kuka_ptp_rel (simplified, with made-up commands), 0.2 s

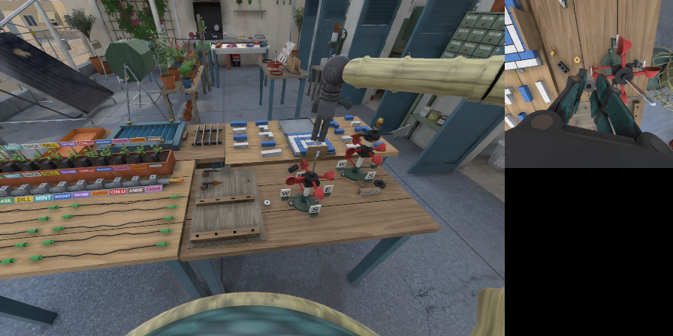R joints 124 46 60 98 -68 -82 -28, 766 -259 292, 1 1 -100, -95 31 0, 18. Torso joints 607. Base. Camera 135 -1 677, 75 0 -66, 1 -100 0

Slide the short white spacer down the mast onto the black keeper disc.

PTP_REL {A1 4.26, A2 1.11, A3 -0.43, A4 5.43, A5 1.90, A6 -0.83, A7 19.36}
GRIP(14.8)
